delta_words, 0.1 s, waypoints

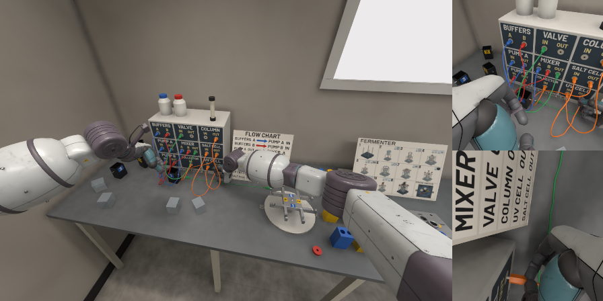R -68 681 735, -73 39 55, 35 92 -19, 0, tips 22 48 133, 28 65 136, 9 54 88. L -255 449 509, 50 86 3, 44 -23 -87, 6, tips 24 -39 133, 26 -78 135, 8 -54 92. Base. Camera 1536, 0 58 82, 100 0 0

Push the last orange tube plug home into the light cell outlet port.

R right 5 up 1 away 14 tipaway 0t503505498i501494497m500500500 L down 1 away 1 ccw 1 open 1t500501500i500500500m500501499 B500500500
